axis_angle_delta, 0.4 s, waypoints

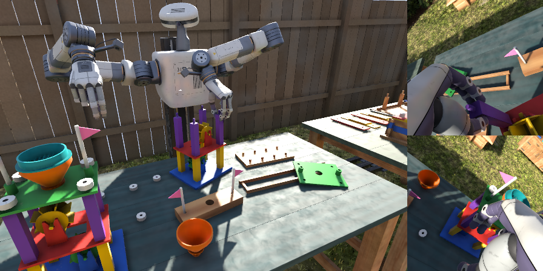R 540 -420 343, 0 0 -100, 100 0 0, 53, tips 15 13 124, 24 80 125, 6 81 126, -10 40 66, -21 39 60. L 477 -11 241, 2 0 -100, -92 -40 -2, 18, tips 14 -28 125, 24 -60 126, 7 -62 125, -10 -43 56, -22 -42 51. Base. Camera 1243 -389 529, -85 34 -40, 39 92 -4

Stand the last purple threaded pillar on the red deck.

right rotation: -0.37 -0.08 0.93 0.6; gripper: 5.3; thumb: 0.0 0.0 0.0; index: 0.0 0.1 0.0; middle: 0.0 0.1 0.0; ring: 0.0 0.0 0.0; little: 0.0 0.0 0.0
left position: 0.0 0.0 1.7; gripper: 4.4; thumb: 0.0 1.7 -0.1; index: 0.1 -1.8 -0.1; middle: 0.0 -1.8 0.0; ring: 0.0 0.2 0.3; little: 0.1 0.2 0.3
base: 0.0 0.0 0.0
